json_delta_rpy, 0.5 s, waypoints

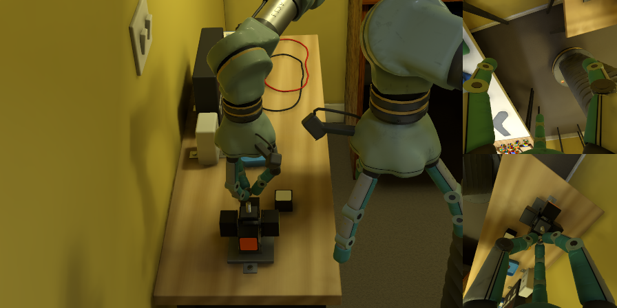R 618 -71 131, 0 0 -100, 97 -25 0, 9, tips 0 -12 146, 11 6 146, -11 6 146. L 512 230 305, 0 0 -100, 0 -100 0, 142, tips 0 82 147, 71 -41 147, -71 -41 147. Camera 783 786 862, -13 -79 -60, -97 21 -7

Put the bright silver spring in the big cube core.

{"right": {"position": {"x": 3.4, "y": 9.9, "z": -1.3}, "rotation": {"roll": 0.0, "pitch": -0.2, "yaw": 0.6}, "grip": 0.00, "thumb": {"thumb_x": 0.0, "thumb_y": 4.8, "thumb_z": -2.2}, "index": {"index_x": -6.5, "index_y": -3.3, "index_z": -3.1}, "middle": {"middle_x": 6.8, "middle_y": -3.4, "middle_z": -2.9}}, "left": {"position": {"x": -0.1, "y": -0.4, "z": 0.1}, "rotation": {"roll": 0.0, "pitch": -0.1, "yaw": 0.0}}}
